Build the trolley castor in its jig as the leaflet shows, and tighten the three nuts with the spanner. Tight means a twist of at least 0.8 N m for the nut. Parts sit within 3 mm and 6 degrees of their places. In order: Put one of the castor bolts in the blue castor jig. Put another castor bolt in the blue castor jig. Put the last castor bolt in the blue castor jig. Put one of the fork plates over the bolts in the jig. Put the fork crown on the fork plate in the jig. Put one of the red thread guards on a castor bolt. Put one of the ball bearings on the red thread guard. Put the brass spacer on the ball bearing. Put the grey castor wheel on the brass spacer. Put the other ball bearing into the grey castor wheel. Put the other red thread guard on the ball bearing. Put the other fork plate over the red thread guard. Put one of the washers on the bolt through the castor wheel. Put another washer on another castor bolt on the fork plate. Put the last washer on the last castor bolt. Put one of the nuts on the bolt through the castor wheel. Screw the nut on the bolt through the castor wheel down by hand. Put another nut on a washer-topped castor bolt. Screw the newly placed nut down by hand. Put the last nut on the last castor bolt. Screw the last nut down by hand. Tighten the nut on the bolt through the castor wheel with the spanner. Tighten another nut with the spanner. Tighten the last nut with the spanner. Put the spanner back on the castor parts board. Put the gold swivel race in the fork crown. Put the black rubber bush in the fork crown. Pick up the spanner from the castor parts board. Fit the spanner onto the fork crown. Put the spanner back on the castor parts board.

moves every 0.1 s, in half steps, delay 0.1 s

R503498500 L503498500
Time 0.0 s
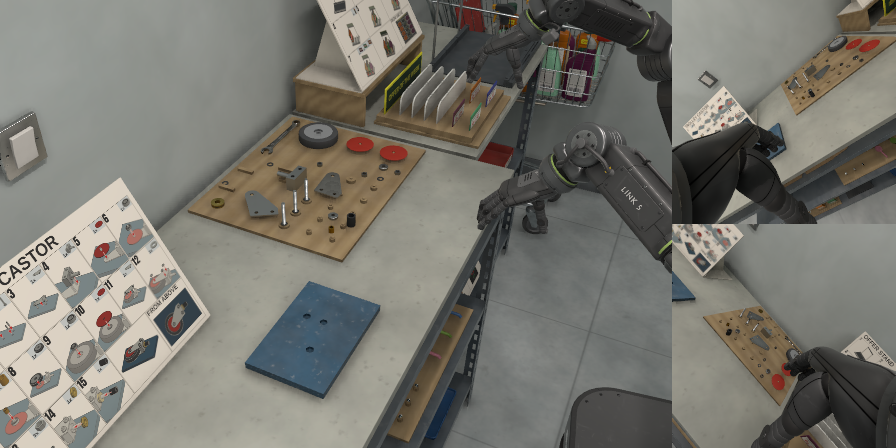C537 R580662581500600500405500530080t513490603i518589604m503589605r489590602l476588586e668652588 L574683490500600500595500470080t513510603i518411604m503410605r489410602l476412586e631666421

hold
R503492500e497494500 L503492500e499494501
R503486500e499486501 L503484500e499486501
R503476500e499476501 L503476500e499476501
R503468500e499470501 L503468500e499468501
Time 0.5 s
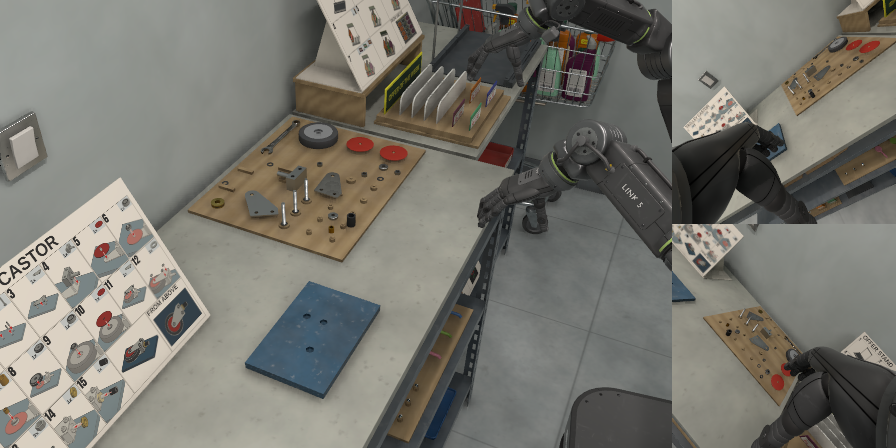C537 R580660581500600500405500530080t513490603i518589604m503589605r489590602l476588586e668651588 L574681490500600500595500470080t513510603i518411604m503410605r489410602l476412586e631665421

R503460500e497462500 L501460501e499460501
R503454500e497456500 L501452501e499454501
R503446500e496452498 L503446500e500450503
R503438500e493450495 L503440500e498446504
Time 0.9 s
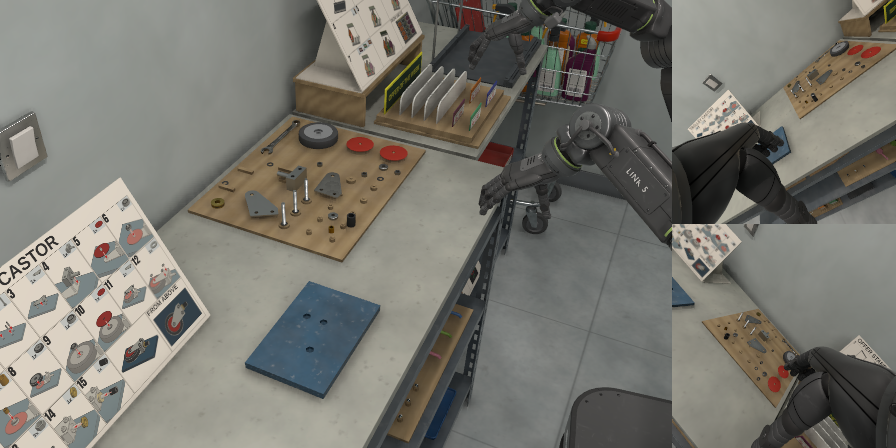C537 R580653581500600500405500530080t513490603i518589604m503589605r489590602l476588586e668645588 L574674490500600500595500470080t513510603i518411604m503410605r489410602l476412586e631658421

R503434500e494448490 L503436500e500444506
R503440503e496448496 L503440500e498446504
R504444502e497448497 L503442500e500448503
R504448502e497450500 L503446500e499448501
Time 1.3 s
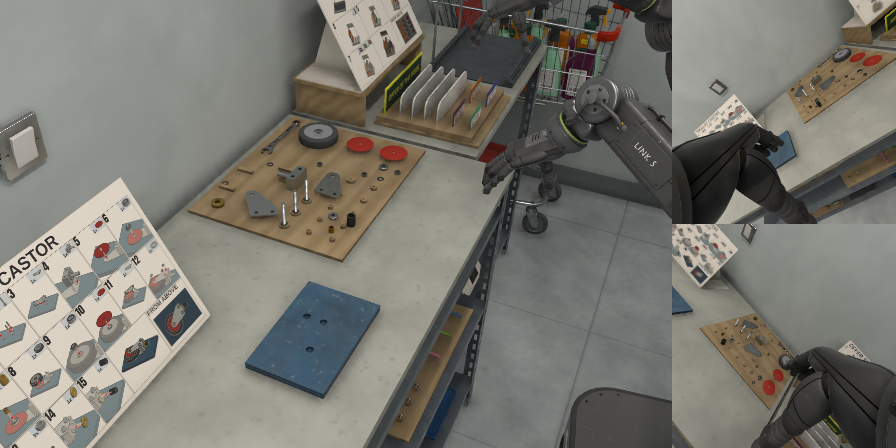C537 R580642581500600500405500530080t513490603i518589604m503589605r489590602l476588586e667635587 L574664490500600500595500470080t513510603i518411604m503410605r489410602l476412586e631648422

R503448500e497450500 L504448502e499448501
R503448500e497450500 L503448500e499448501
R503446500e496450498 L503446500e499448501
R503448500e499450501 L503448500e499450501
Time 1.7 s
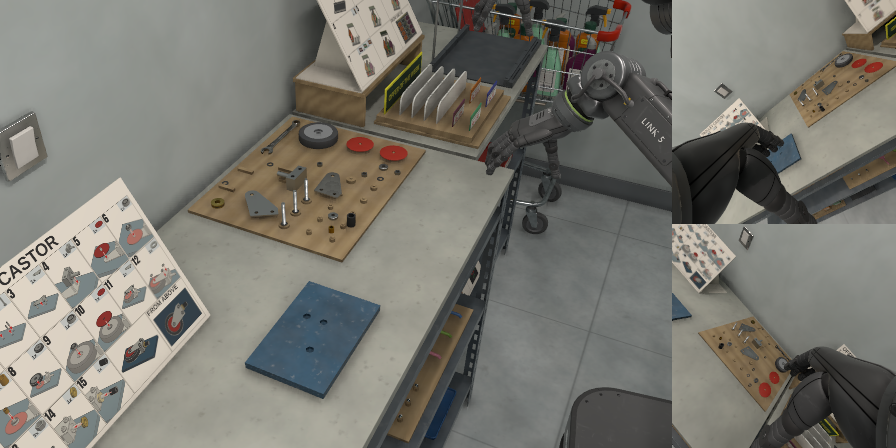C537 R580633581500600500405500530080t513490603i518589604m503589605r489590602l476588586e667626587 L574654490500600500595500470080t513510603i518411604m503410605r489410602l476412586e631639422

R503448500e497450500 L503446500e499448501
R503450500e497450503 L503448500e499450501
R504446502e497450500 L501446501e499448501
R504448502e497450500 L501448501e499448501
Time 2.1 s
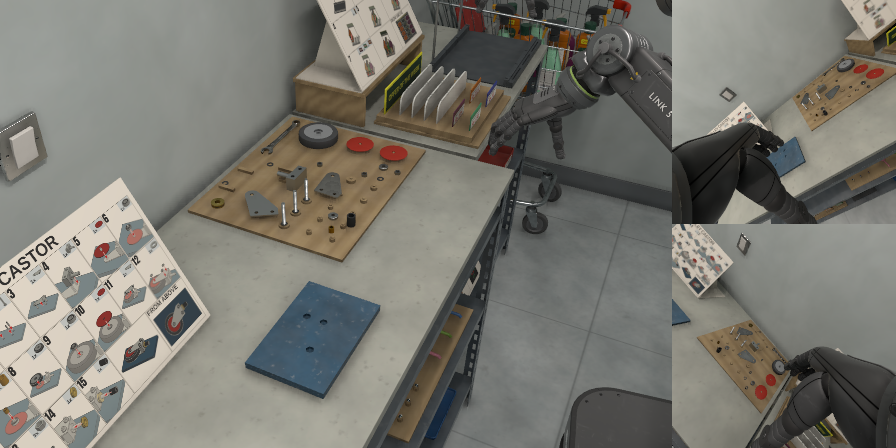C537 R579624581500600500405500530080t513490603i518589604m503589605r489590602l476588586e667617587 L574645490500600500595500470080t513510603i518411604m503410605r489410602l476412586e631630422

R503448500e497450500 L504450502e499450501
R503448500e496450498 L504448502e499448501
R503448500e497450500 L503446500e499448501
R503448500e497450503 L503448500e499448501
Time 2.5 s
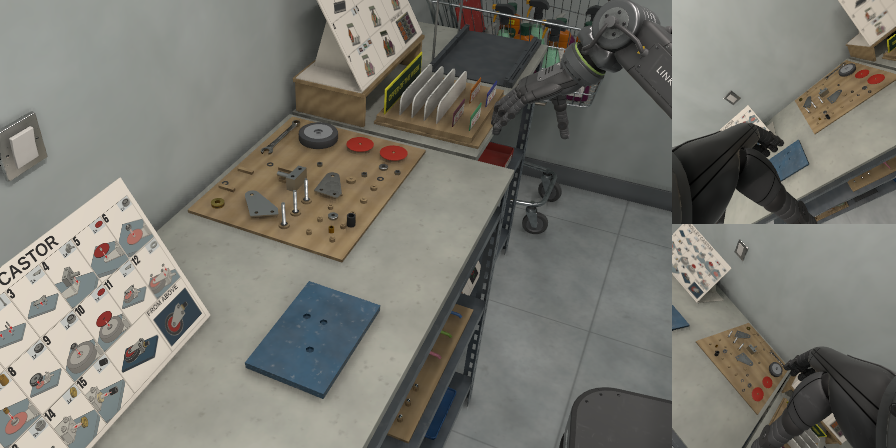C537 R580615581500600500405500530080t513490603i518589604m503589605r489590602l476588586e667608587 L574636490500600500595500470080t513510603i518411604m503410605r489410602l476412586e631621422

R504446502e497450500 L503446500e499448501
R504448502e497450500 L503448500e499448501
R504450502e499452501 L503448500e499450501
R503452500e497452503 L503450500e499450501
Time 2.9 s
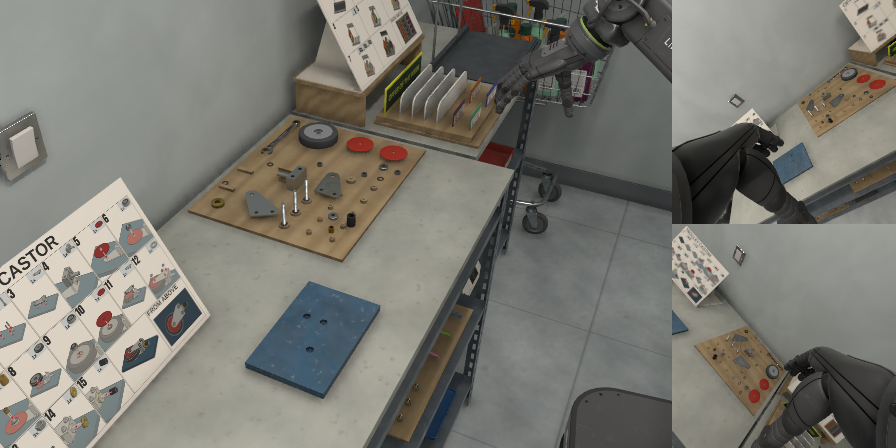C537 R580606581500600500405500530080t513490603i518589604m503589605r489590602l476588586e667599587 L574627490500600500595500470080t513510603i518411604m503410605r489410602l476412586e631612422

R503448500e497452500 L503448500e499450501
R503446500e496450496 L503446500e499448501
R503448500e497450500 L504448502e499450501
R503448500e497450503 L504448502e499448501
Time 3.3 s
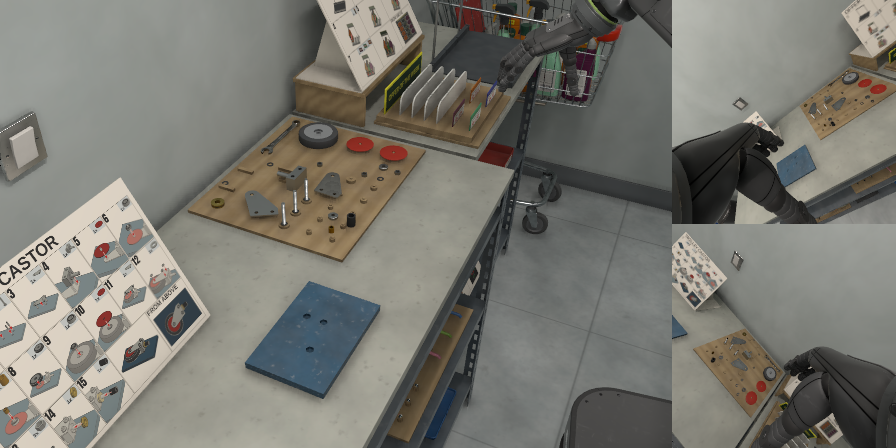C537 R579597581500600500405500530080t513490603i518589604m503589605r489590602l476588586e667590587 L574618490500600500595500470080t513510603i518411604m503410605r489410602l476412586e631603422

R504446502e497448500 L504446502e499448501
R504446502e497450500 L503446500e499448501
R504448502e497450500 L503448500e499450501
R503448500e497452500 L503448500e499450501
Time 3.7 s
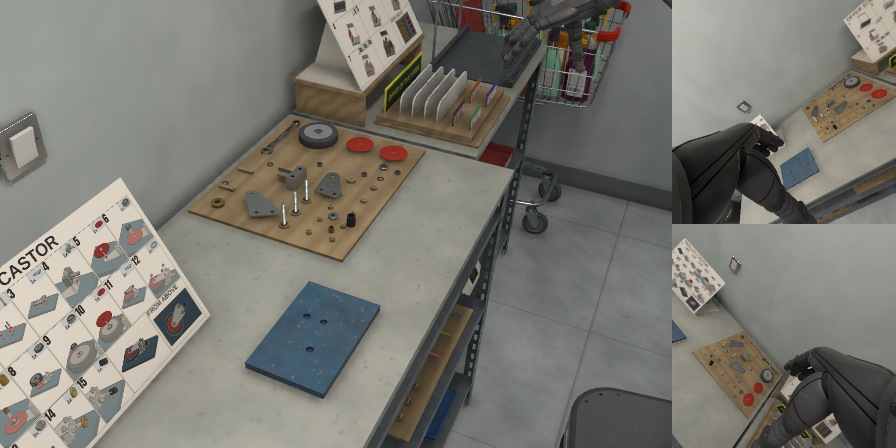C537 R579587581500600500405500530080t513490603i518589604m503589605r489590602l476588586e667580587 L574609490500600500595500470080t513510603i518411604m503410605r489410602l476412586e631594422

R503450500e496452501 L503448500e499450501
R503448500e496450498 L503446500e499448501
R504448502e497450500 L503448500e499448501
R504448502e497450500 L504448502e499448501
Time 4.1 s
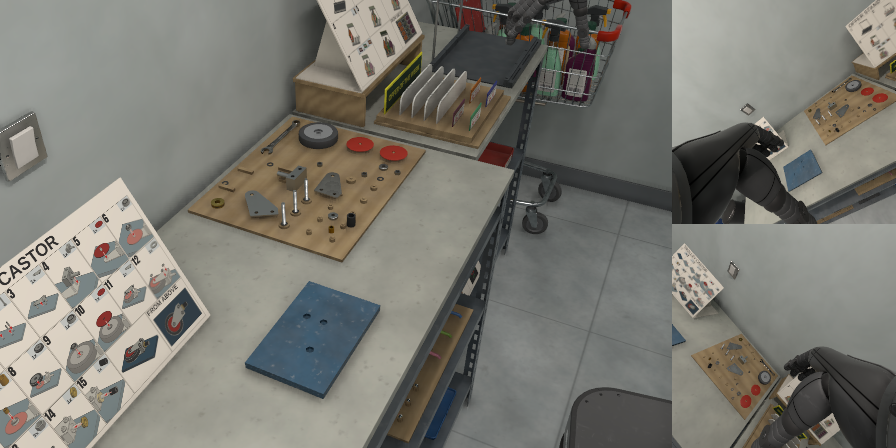C537 R579579581500600500405500530080t513490603i518589604m503589605r489590602l476588586e667572587 L574600490500600500595500470080t513510603i518411604m503410605r489410602l476412586e631585422

R504448502e497452503 L504450502e499450501
R503452500e498452504 L504452502e497450500
R503458500e501450507 L503458500e497452497
R503468500e502458506 L503466500e499460499
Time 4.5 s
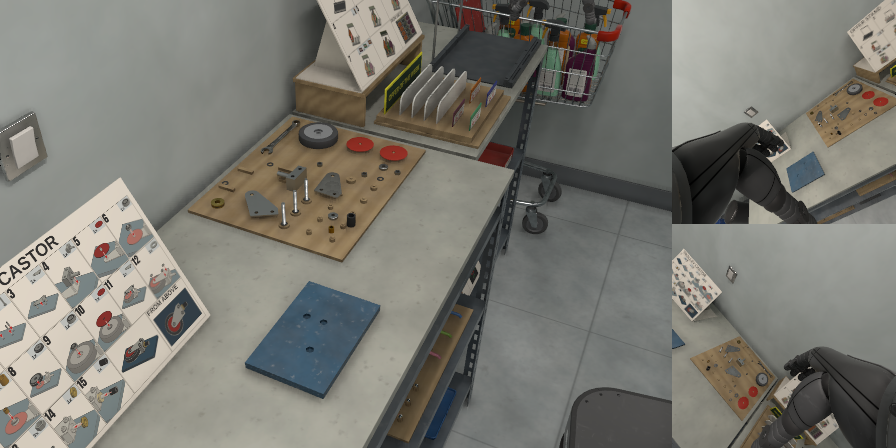C537 R579570581500600500405500530080t513490603i518589604m503589605r489590602l476588586e667562587 L574591490500600500595500470080t513510603i518411604m503410605r489410602l476412586e631576421

R504474502e501470501 L503474500e499470501
R506482500e499484499 L504482502e499482501
hold
R503496500
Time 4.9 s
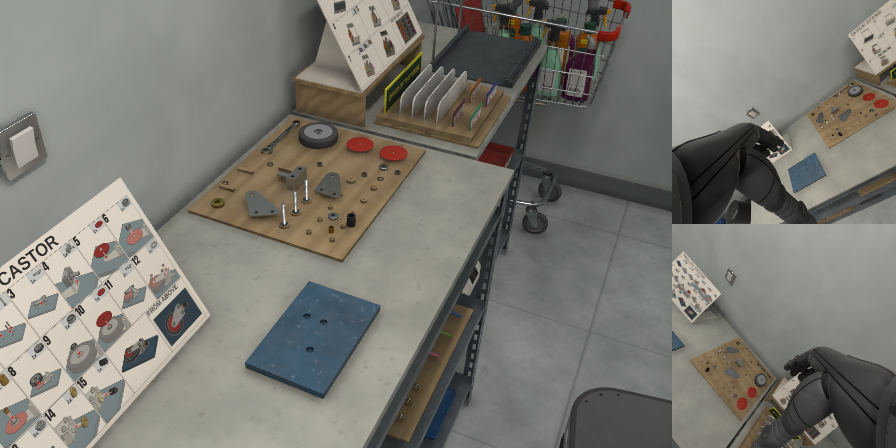C537 R580566581500600500405500530080t513490603i518589604m503589605r489590602l476588586e668556588 L574587490500600500595500470080t513510603i518411604m503410605r489410602l476412586e631570421

hold
hold
hold
hold
B500499502
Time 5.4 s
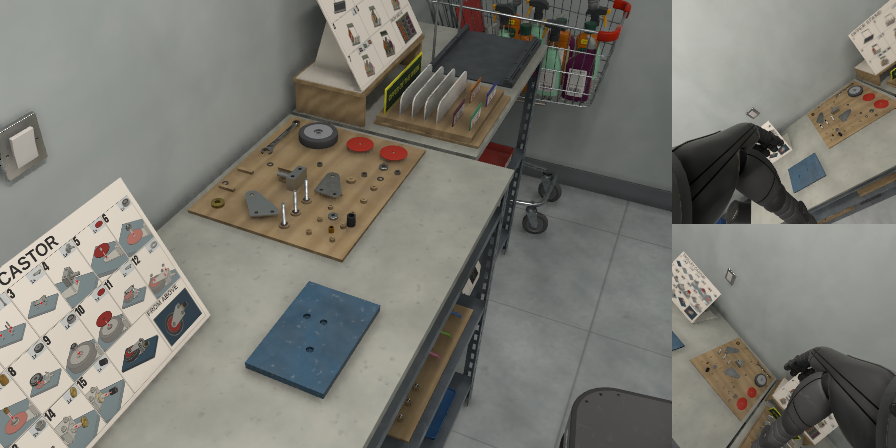C537 R579566581500600500405500530080t513490603i518589604m503589605r489590602l476588586e668556588 L574587490500600500595500470080t513510603i518411604m503410605r489410602l476412586e631569421

L503498500 B502498508
B503496516
B505493523
B506491531
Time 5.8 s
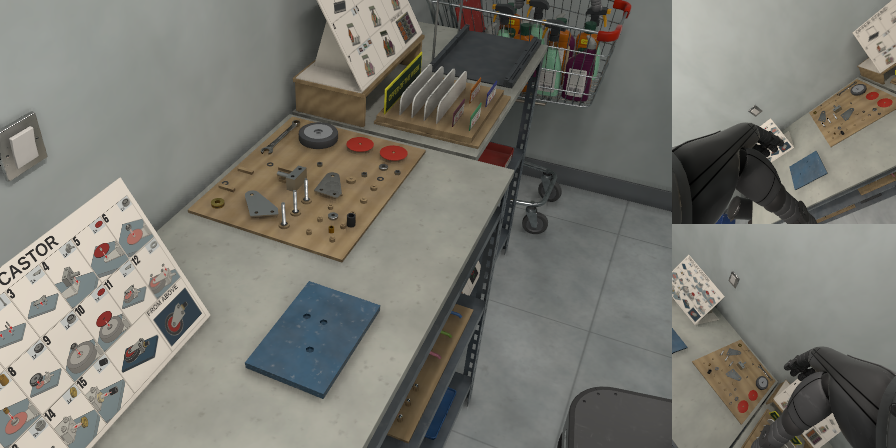C537 R577566578500600500404500527080t513490603i518589604m503589605r489590602l476588586e665556588 L574587487500600500596500473080t513510603i518411604m503410605r489410602l476412586e633569420

B508489538
B509487545
B511485552
B512484558
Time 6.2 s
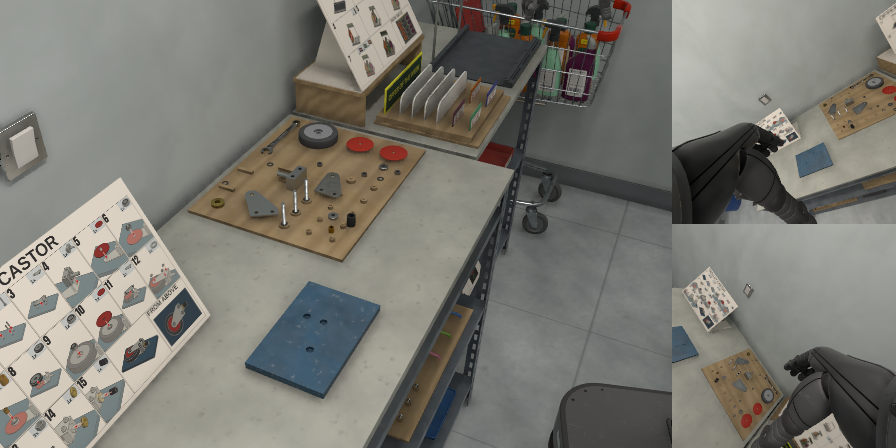C537 R567566569500600500401500515080t513490603i518589604m503589605r489590602l476588586e655556589 L576587478500600500599500486080t513510603i518411604m503410605r489410602l476412586e641569419

B513483563
B514481568
B516480572
B517479575
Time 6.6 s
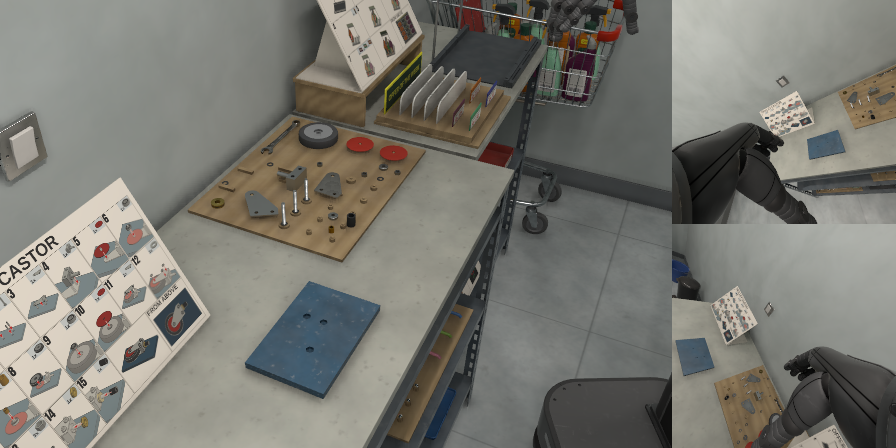C537 R554566550500600500400500495080t513490603i518589604m503589605r489590602l476588586e637556588 L580587463500600500600500505080t513510603i518411604m503410605r489410602l476412586e656569418

B517478578
B517477581
B518477582
B518477583
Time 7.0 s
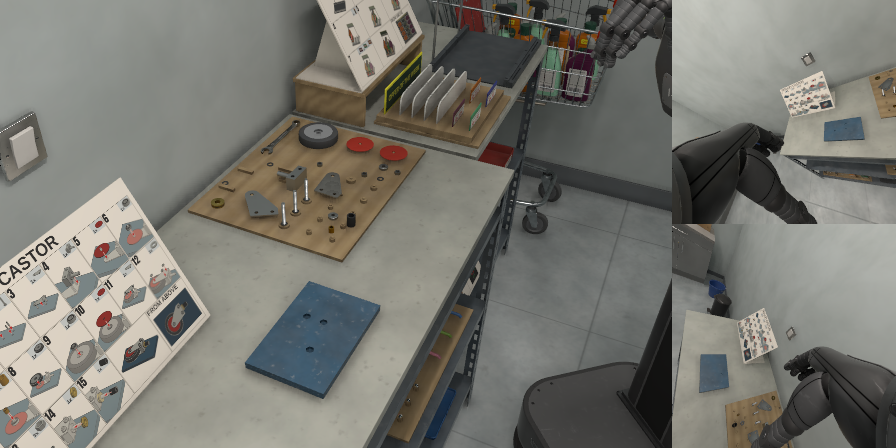C537 R543566526500600500404500471080t513490603i518589604m503589605r489590602l476588586e615556582 L590587448500600500596500529080t513510603i518411604m503410605r489410602l476412586e674569421

B518478583
B517478582
B517478580
B517478578
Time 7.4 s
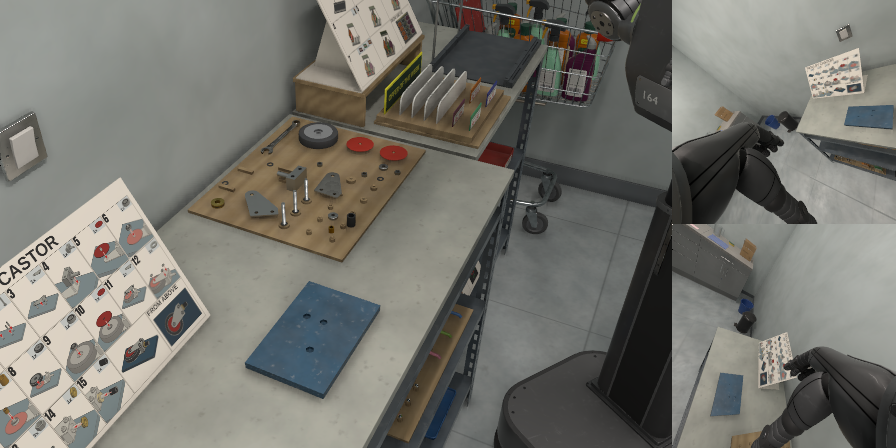C537 R539566497500600500415500448080t513490603i518589604m503589605r489590602l476588586e594556570 L603587433500600500585500552080t513510603i518411604m503410605r489410602l476412586e691569429

B516479575
B515480571
B514482566
B513483561
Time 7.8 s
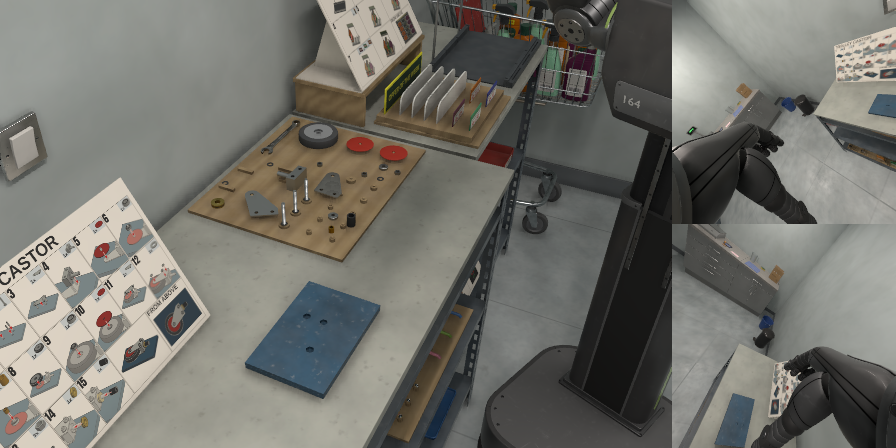C537 R541566472500600500428500430080t513490603i518589604m503589605r489590602l476588586e578556555 L618587424500600500572500570080t513510603i518411604m503410605r489410602l476412586e705569440

B512484556
B510486550
B509488543
B507490536
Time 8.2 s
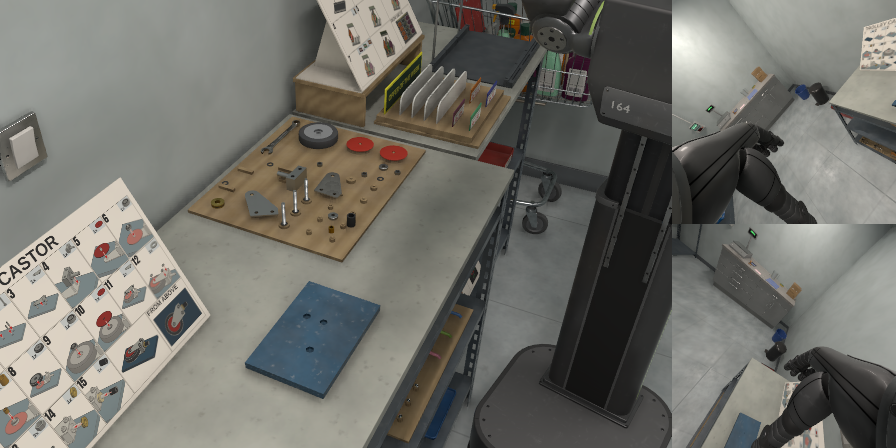C537 R546566454500600500441500419080t513490603i518589604m503589605r489590602l476588586e569556541 L630587420500600500559500581080t513510603i518411604m503410605r489410602l476412586e714569450

B506492529
B504494521
B503496513
B501498506
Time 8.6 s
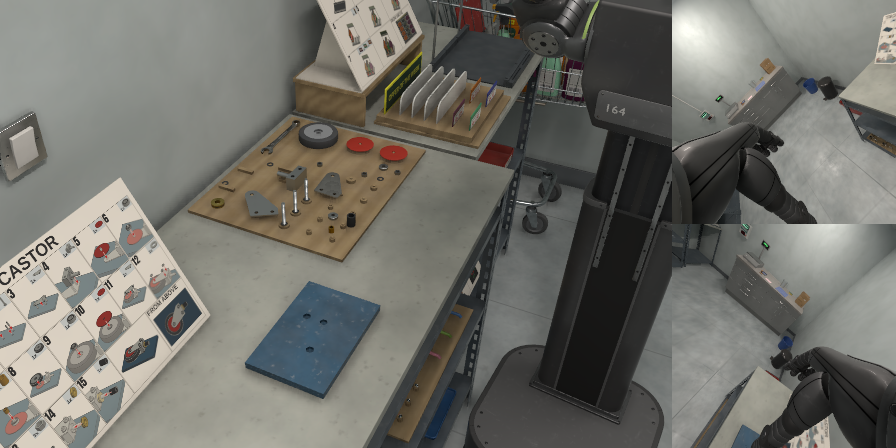C537 R550566446500600500447500415080t513490603i518589604m503589605r489590602l476588586e565556534 L636587418500600500552500585080t513510603i518411604m503410605r489410602l476412586e718569456

hold
hold
hold
R496506501
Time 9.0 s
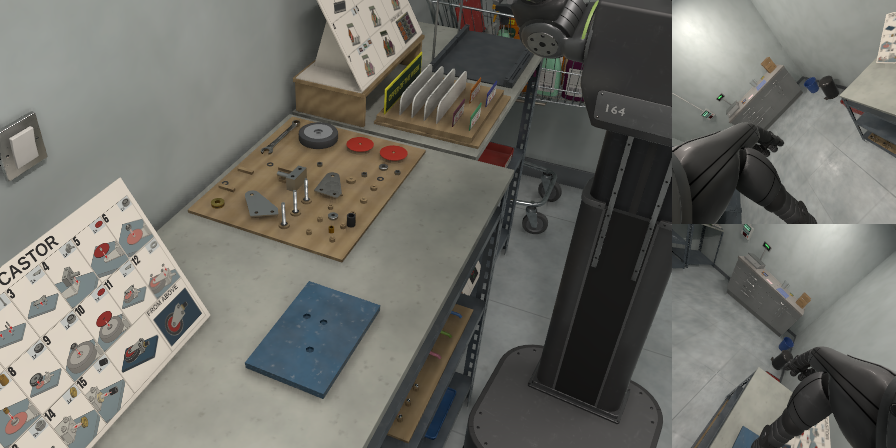C537 R550566446500600500448500415080t513490603i518589604m503589605r489590602l476588586e565556533 L637587418500600500552500585080t513510603i518411604m503410605r489410602l476412586e718569457

R483522493500498494500
R466548485499498487500
R446580478497496479500e431544491
R429614474495496470500e405564496
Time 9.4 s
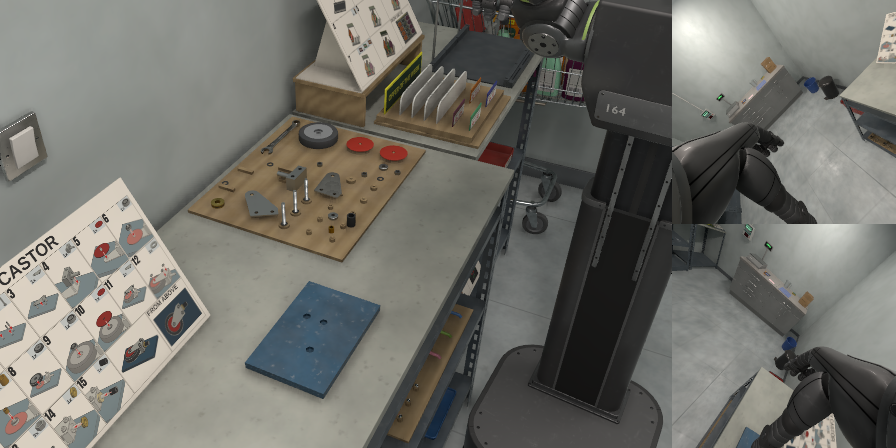C537 R547571443504600500449503414080t513490603i518589604m503589605r489590602l476588586e562557532 L637587418500600500552500585080t513510603i518411604m503410605r489410602l476412586e718569457

R414646475492498464500e387586501
R405672483489500457500e375610512
R400696495486504454500e372634527
R398712515480510451500e375654549
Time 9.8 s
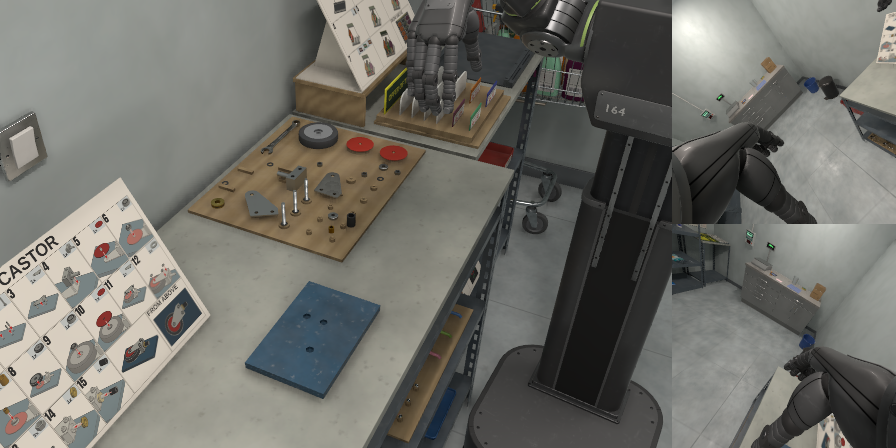C537 R533597438527596496452510413080t513490603i518589604m503590605r489590602l476588586e544571532 L637587418500600500552500585080t513510603i518411604m503410605r489410602l476412586e718569457

R397722540477520453500e389668574
R395724574476526457500e408676605
R385730615481530472500e437666631
R378732661488530489500e466648655
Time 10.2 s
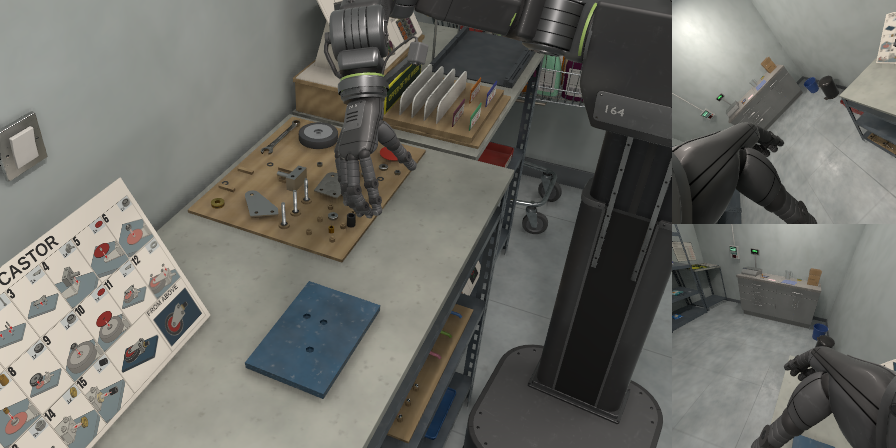C537 R515636445551584480445513417080t513490603i518589604m503590605r489590602l476588586e523599544 L637587418500600500552500585080t513510603i518411604m503410605r489410602l476412586e718570457

R383728702498530507500e496622671 Le497498500
R396708736507526523500e526586677
R416676755516522534500
R437636761523516538500
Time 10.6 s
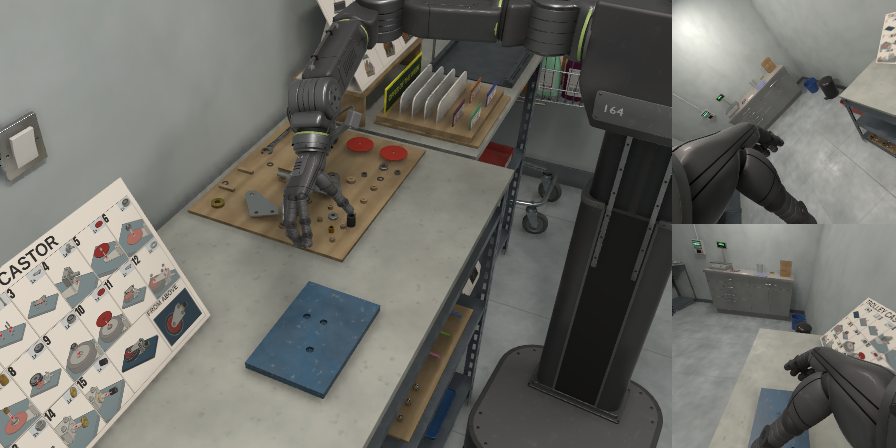C537 R493676480542586470431509428080t513490603i518589604m503590605r489590602l476588586e520622574 L636587419500600500552500585080t513510603i518411604m503410605r489410602l476412586e718569457

R457596754527510540500e570484643 Le497500497
R473558735530504540500e574456617
R483526707533500537500e568442592
R491504674531496532500e561440569
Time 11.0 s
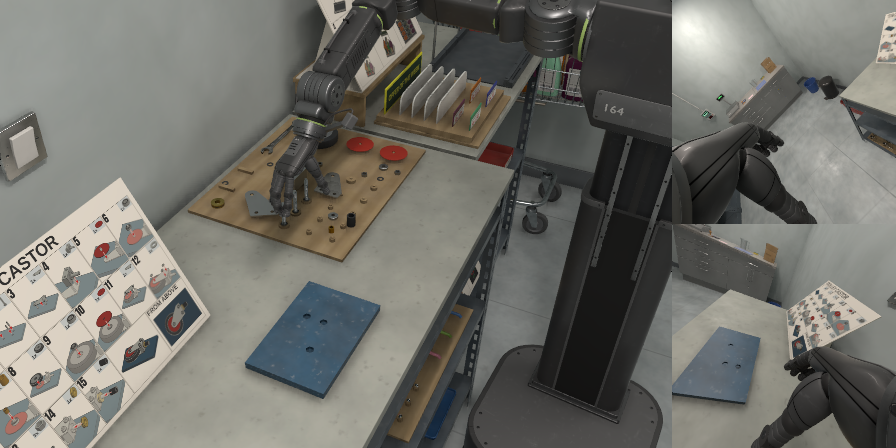C537 R484693524517597482425501433080t513490603i518589604m503590605r489590602l476588586e532622601 L636587419500600500552500585080t513510603i518411604m503410605r489410602l476412586e718569457

R496492637527496527500e551444549
R501488601522496518500e538452531
R503488564516496512500e525464516
R502492533
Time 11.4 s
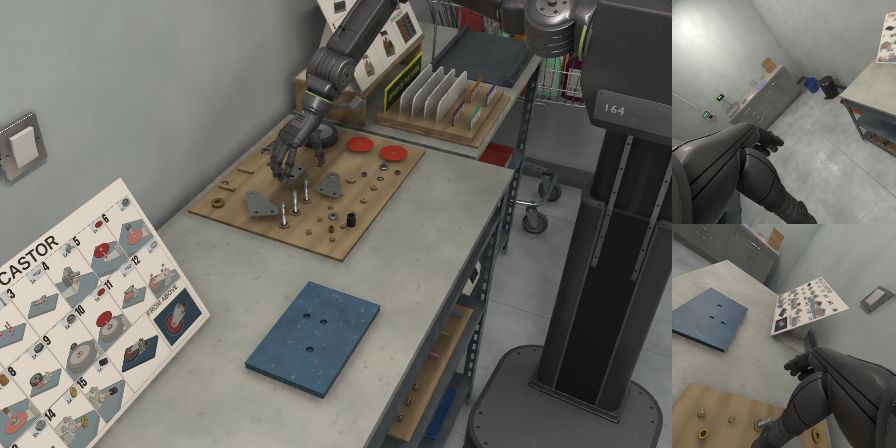C537 R483692548502600497427500432080t513490603i518589604m503590605r489590602l476588586e542611611 L636587418500600500552500585080t513510603i518411604m503410605r489410602l476412586e718569457

hold
hold
R503498500500500500500
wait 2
L494510505499502501500
